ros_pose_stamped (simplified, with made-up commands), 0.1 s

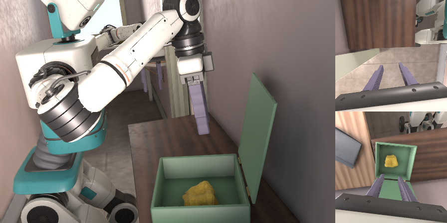R 411 -407 238, 11 -2 -99, 24 97 1, 50. L 333 283 131, 0 -1 -100, -99 -15 0, 56. Base. Camera 278 -1059 532, 8 93 -36, 99 -12 -10
right_pose: {position: {x: 0.4113, y: -0.4069, z: 0.2376}, orientation: {x: 0.122, y: 0.991, z: -0.003, w: 0.058}}
right_gripper: {position: 0.0501}
left_pose: {position: {x: 0.3329, y: 0.2834, z: 0.1308}, orientation: {x: 0.759, y: -0.651, z: 0.001, w: 0.003}}
left_gripper: {position: 0.0559}
base: {forward: 0.0000, left: 0.0000, turn_left: 0.000}

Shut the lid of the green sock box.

right_pose: {position: {x: 0.4211, y: -0.4020, z: 0.2813}, orientation: {x: 0.131, y: 0.990, z: -0.003, w: 0.057}}
left_pose: {position: {x: 0.3328, y: 0.2832, z: 0.1306}, orientation: {x: 0.759, y: -0.651, z: 0.001, w: 0.003}}
base: {forward: -0.0001, left: 0.0000, turn_left: 0.000}
